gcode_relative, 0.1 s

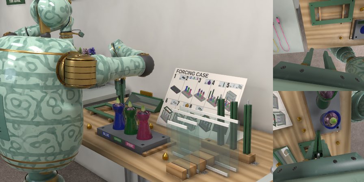R 477 75 185, 0 0 -100, -100 3 0, 20. L 402 408 317, 0 0 -100, -34 -94 0, 34. Base. Camera -521 -1230 600, 62 74 -24, 76 -65 -5

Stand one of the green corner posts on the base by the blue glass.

T1 G91 G1 X0.0 Y0.0 Z0.0 A0.0 B0.0 C0.0 S33.5
